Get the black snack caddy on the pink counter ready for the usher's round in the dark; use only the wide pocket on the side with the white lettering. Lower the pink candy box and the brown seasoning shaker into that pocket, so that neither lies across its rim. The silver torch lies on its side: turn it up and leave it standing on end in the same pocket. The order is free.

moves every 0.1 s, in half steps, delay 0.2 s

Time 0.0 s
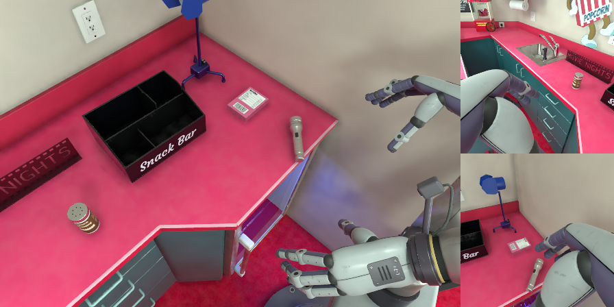C557 R582617350445583495497504600106t516488636i528615637m506616638r482616634 L540627289472582551587500548106t517512636i528385637m505384638r482384634

hold
Lm500501500
Lm500519500r501510502
Lm500542495r504541499
Lm500564476r506569479
Li500501500m500559461r505568459
Lr503541464
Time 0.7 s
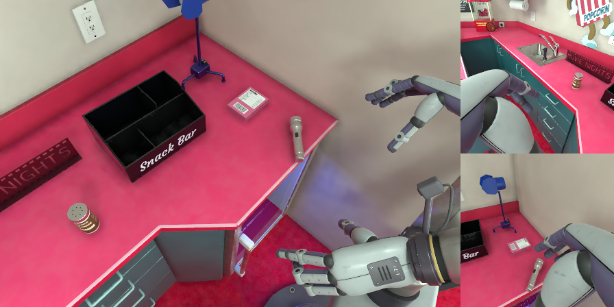C557 R582617350445583495497504600106t516488636i528615637m505616638r482616634 L540627289472582551587500548089t517512636i528385637m505428632r486426632

Lm500513482
Lr500505490
Li500501500r500503491
L494500502498502501500t500494501i499509501
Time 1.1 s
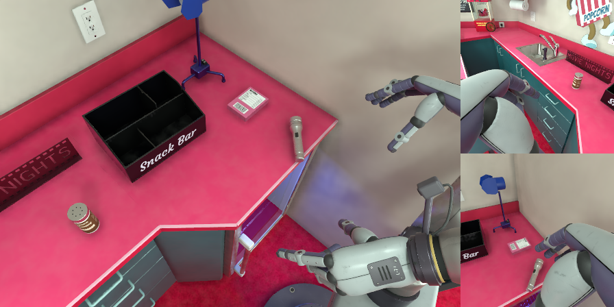C557 R582617350445583495497504600106t516488636i528615637m506616638r482616634 L540627289472582551587500548071t517512636i528386637m506463599r489467595

L485502506496506502500t500489501i499514501
L471504514491514504500t500488501i499507501
L454506519485522506500t500495500i500505500
L443508523481528508500t500496500i500503500
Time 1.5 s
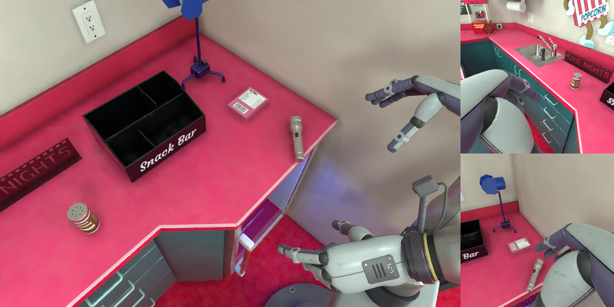C557 R582617350445583495497504600106t516488636i528615637m506616638r482616634 L537627291473583549590503544055t517502637i527398638m506463599r489469588

L439508520480530510500t500495500i500506500m500501499r500500499
L437508521480530510500t500480501i498519500m500502495r500501496
L438508519480528510500t500495500i500504500m500500499r500500499
L438510519479528513500t500504499i501494499m500499501r500500501
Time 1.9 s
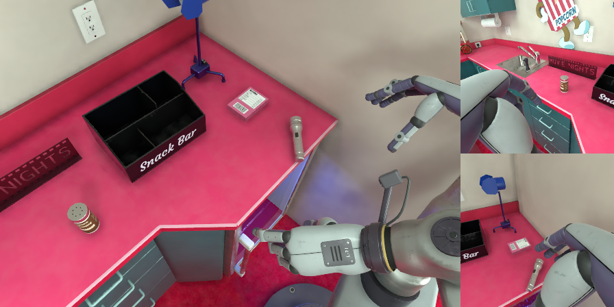C557 R582617350445583496497504600106t516488636i528615637m505616638r482616634 L523629296478589540597515520035t517489638i526410639m506465596r489470586

L438510517481530512500t500510499
L438512519481530512500
L438510519481530512500
L438512519482530514500
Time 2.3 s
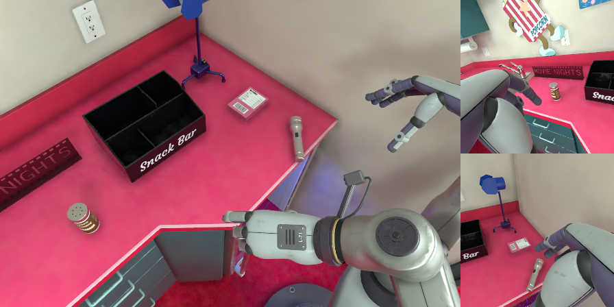C557 R582617350445583496497504600106t516488636i528615637m505616638r482616634 L511631299478592532597524498049t517497637i527400638m505463598r489470588

L438512517482530514500
L440514516484530513500
L438516519484530513500
L440516518484530515500
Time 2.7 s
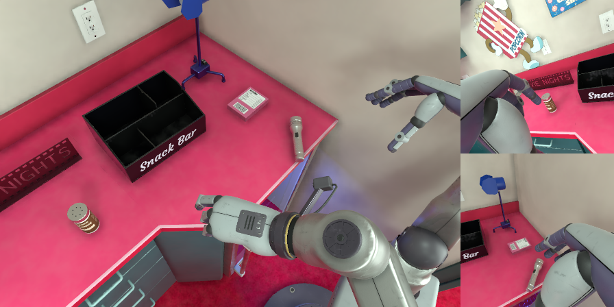C557 R582617350445583496497504600106t516488636i528615637m506616638r482616634 L496635303475594523590532470050t517498637i527400638m506463598r489470588

L440516516483530516500
L439518514483530518500
L440520516485530517500
L443520514485528517500
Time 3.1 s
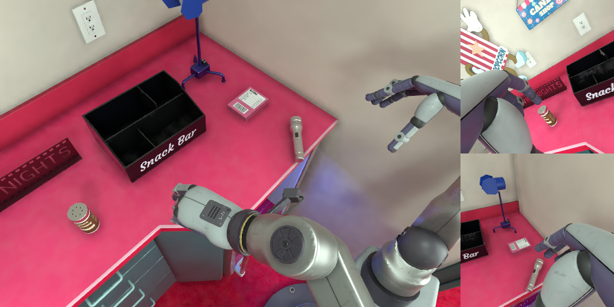C557 R582617350445583495497504600106t516488636i528615637m505616638r482616634 L484638306469594517578535449050t517498637i527400638m505463598r489470588

L443522514486528519500
L443524513487528521500
L442524511487528521500
L444526512487528521500
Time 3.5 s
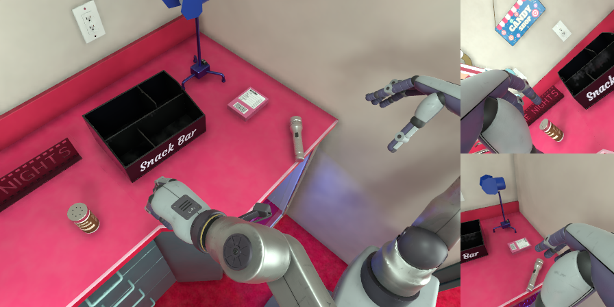C557 R582617350445583495497504600106t516488636i528615637m505616638r482616634 L471642309460590514560538430050t517498637i527400638m505463598r489470588

L444528512487528521500
L445528509488526522500
L444530510488526524500
L445532509488526524500
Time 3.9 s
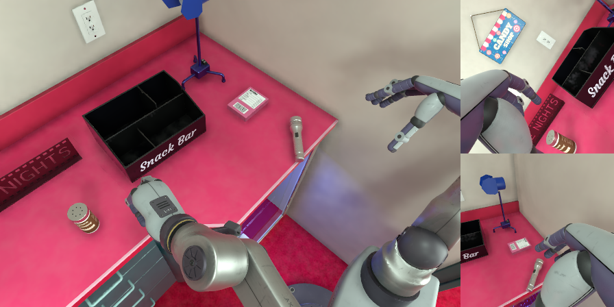C557 R582617350445583495497504600106t516488636i528615637m506616638r482616634 L458648312449585514538537415050t517498637i527400638m505463598r489470588

L445534509489524526500
L446534511490524528500
L447538513490524528500
L451536511492522527500
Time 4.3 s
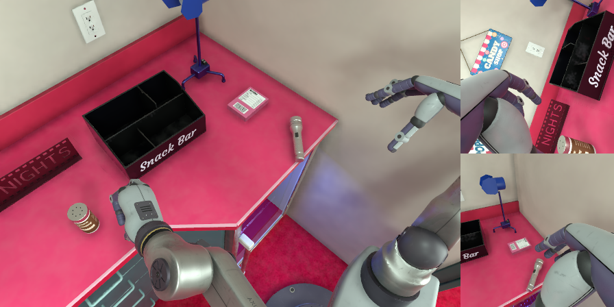C557 R582617350445583495497504600106t516488636i528615637m505616638r482616634 L446655314436575518514534407050t517498637i527400638m506463598r489470588

L450538510492522529500
L451540511493520531500
L453542513493518531500
L457544511492516533500
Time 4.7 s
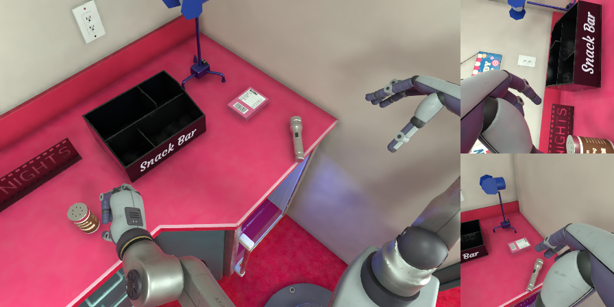C557 R582617350445583495497504600106t516488636i528615637m505616638r482616634 L435663317425561525491529405050t517498637i527400638m505463598r489470588

L459546510494516533500
L461544510494514533500
L463544509494514533500
L473534507493510526500
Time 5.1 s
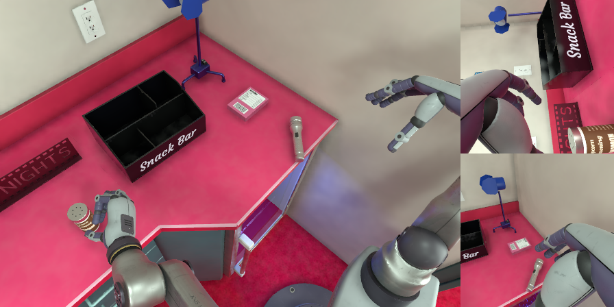C557 R582617350445583495497504600106t516488636i528615637m505616638r482616634 L425672320415543532474520405050t517498637i527400638m505463598r489470588

L482524503496506517500
L490512502500504511500
L496506500500502504500
hold
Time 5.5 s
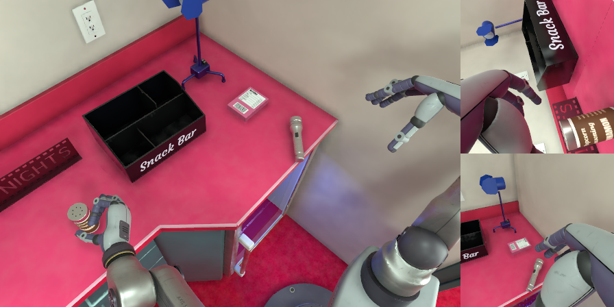C557 R582617350445583495497504600106t516488636i528615637m506616638r482616634 L421677321412531536466513407050t517498637i527400638m505463598r489470588

hold
L491502504t500496500i500504500
L481506508t500491501i499510501m500501499r500500499
L471516509t500497500i500503500m500501500r500500501
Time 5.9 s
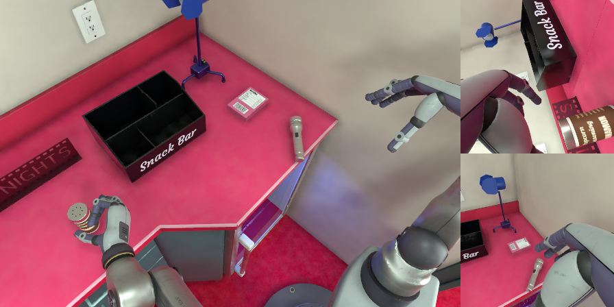C557 R582617350445583495497504600106t516488636i528615637m506616638r482616634 L420677322412530536466512407049t517497637i527401638m505463598r489470588

L463522511
L464526512m500500501r500500501
L474524511i500499500
L480520508
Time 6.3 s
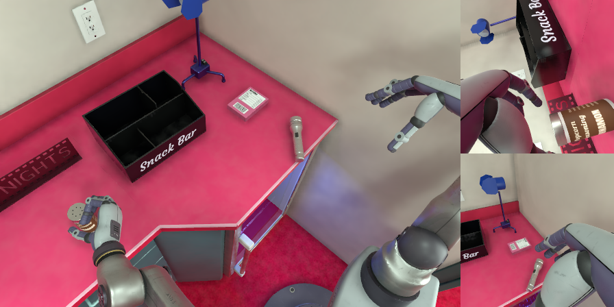C557 R582617350445583495497504600106t516488636i528615637m505616638r482616634 L412682325412531536466512407043t517494637i527404638m506464599r489470589

L483518505
L491510504
L494506502
L496504502
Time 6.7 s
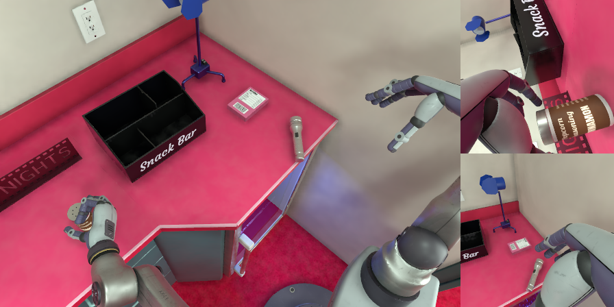C557 R582617350445583495497504600106t516488636i528615637m506616638r482616634 L410685326412531536466512407044t517494637i527404638m505464599r489470589

hold
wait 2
Lt500494500i500507500
Lt500489500i499512500
Lt500488500i499512500
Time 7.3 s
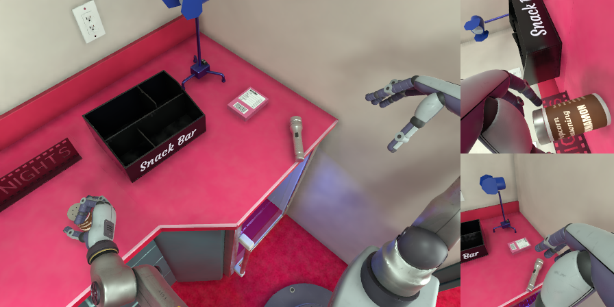C557 R582617350445583495497504600106t516488636i528615637m506616638r482616634 L409686326412531536466512407043t517494637i527404638m506464599r489470589

Lt500489500i499512500
Lt500491500i499512500
Lt500496500i499510500
Lt500497499i500504499m500500499r500500498
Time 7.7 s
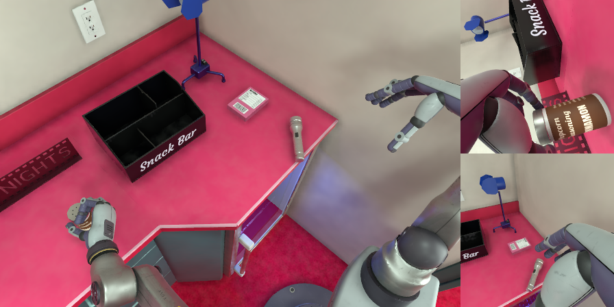C557 R582617350445583495497504600106t516488636i528615637m505616638r482616634 L409686326412531536466512407023t517481637i525419638m505464599r489470589

Lt501490498i499508497m500502495r500501495
Lt501484497i499513496
Lt501486498m500502495r500501495
Lt502484498i499516497m500502495r500501495
